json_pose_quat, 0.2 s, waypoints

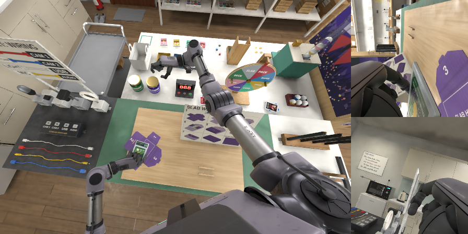R 666 -82 296, -7 73 -68, 36 65 67, 27, tips 15 18 108, 23 75 109, 5 43 74, -11 40 66, -27 37 60. L 317 175 115, 59 -50 -64, 59 80 -8, 55, tips 15 2 125, 25 -91 126, 5 -44 66, -12 -42 59, -28 -39 53. Base. Camera 210 -19 847, 31 -12 -94, -36 -93 0
{"right": {"position": [0.666, -0.082, 0.296], "rotation": [0.103, -0.157, -0.902, -0.388], "gripper": 0.027, "thumb": [0.015, 0.018, 0.108], "index": [0.023, 0.075, 0.109], "middle": [0.005, 0.043, 0.074], "ring": [-0.011, 0.040, 0.066], "little": [-0.027, 0.037, 0.060]}, "left": {"position": [0.317, 0.175, 0.115], "rotation": [0.393, 0.265, 0.865, -0.168], "gripper": 0.055, "thumb": [0.015, 0.002, 0.125], "index": [0.025, -0.091, 0.126], "middle": [0.005, -0.044, 0.066], "ring": [-0.012, -0.042, 0.059], "little": [-0.028, -0.039, 0.053]}, "base": [0.000, 0.000, 0.000]}

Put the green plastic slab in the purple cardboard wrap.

{"right": {"position": [0.666, -0.083, 0.296], "rotation": [0.103, -0.161, -0.902, -0.388], "gripper": 0.025, "index": [0.023, 0.075, 0.110], "middle": [0.005, 0.043, 0.073], "little": [-0.027, 0.038, 0.059]}, "left": {"position": [0.332, 0.163, 0.082], "rotation": [0.367, 0.362, 0.830, -0.213], "gripper": 0.040, "thumb": [0.015, -0.001, 0.125], "index": [0.024, -0.088, 0.126], "ring": [-0.011, -0.041, 0.059], "little": [-0.027, -0.039, 0.054]}}
